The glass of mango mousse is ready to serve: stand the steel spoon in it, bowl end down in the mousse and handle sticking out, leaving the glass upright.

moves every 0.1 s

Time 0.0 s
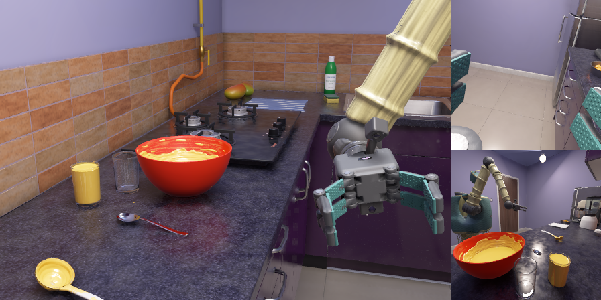C517 R546564378490516402403519513112e614451434

hold
R499500502
R496500506501501499500
R491501512502503498500
R486502519502506497500
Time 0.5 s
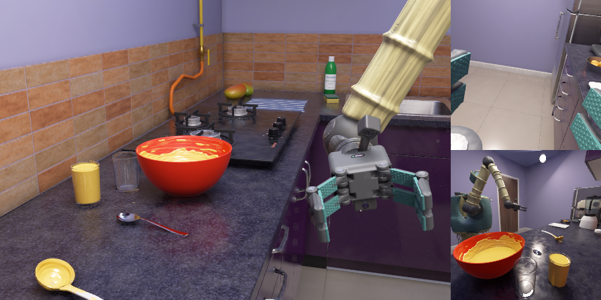C517 R544565382487518402404521516112e614451435

R482502526504510495500
R477503532506513494500
R476504535507515493500
R474505537507516492500
R473505537507516491500
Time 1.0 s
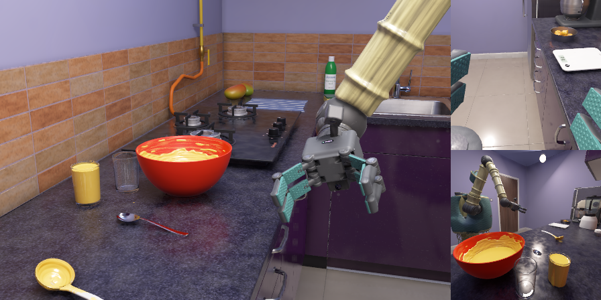C517 R531567401467531411415530543112e616449438

R473505538507517491493
R474505538507517492500
R474505538508516492485e505499496
R473506537508516492500
R473506538507517492491
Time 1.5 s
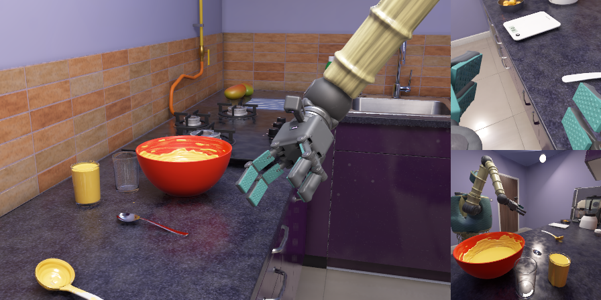C517 R516570422449549429437535569093e618449436

R474507538507517492500
R474507538508517492492
R474508538508516491500
R474509538508517491492
R474509538508517492500
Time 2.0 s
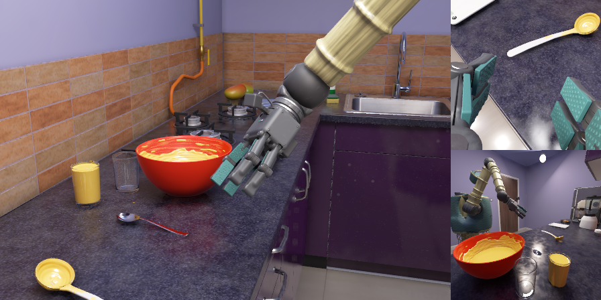C517 R502574444440566454467532589072e615452431

R474510538508517492491e485510490
R474511538508517492500e482512491
R474512538507517492492e479515487
R475513537507516492500
R475514537508516491492
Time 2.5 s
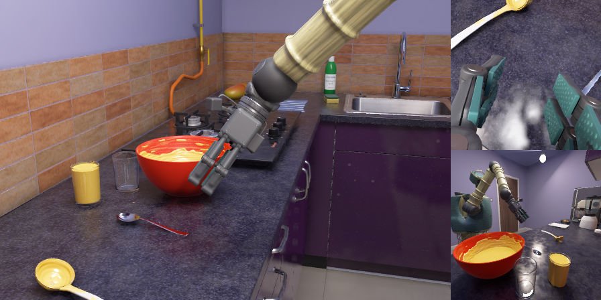C517 R490580462441578478496524597056e604459426

R475515537508517491500
R476517536508517492492
R476520536508517492500
R477522534508516492496
R478526532507515493500
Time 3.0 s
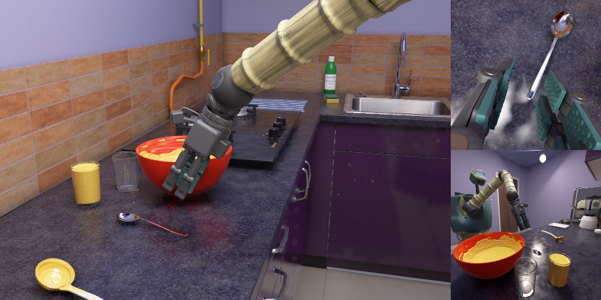C517 R476591484454589508531507595036e585478414

R479531530507513494500
R483534524505509495500
R487533516503505498500
R493525509501502500500
R498516503
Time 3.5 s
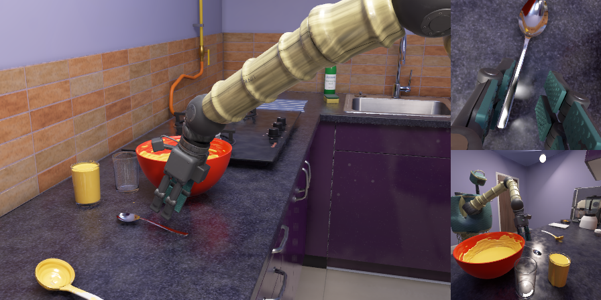C517 R469606494461590518542500591036e570497412

R500508500
R500503500
hold
hold
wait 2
R498503496
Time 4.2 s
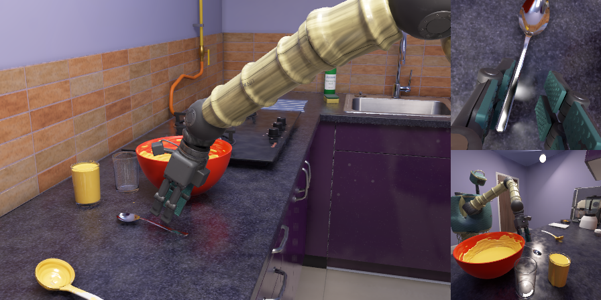C517 R469609494461590518542500591036e569497412

R496507493
R496511493
R498513496500501500500
R500512499
R500509500
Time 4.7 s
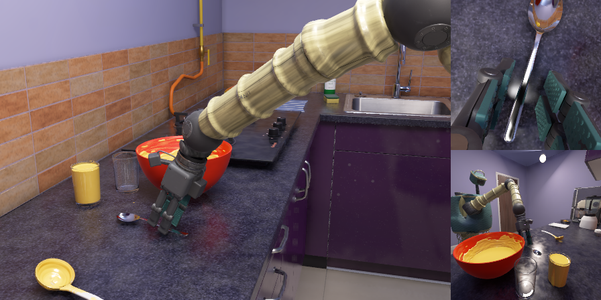C517 R467614492461590518543500590036e567501411

hold
R500504499500500500464
hold
hold
hold
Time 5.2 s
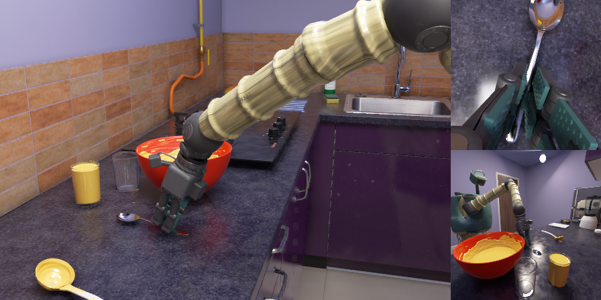C517 R467615492461590519543500590010e567502411

hold
hold
hold
hold
R499498500501497499500e501496503
R499491501503494498500e503495502
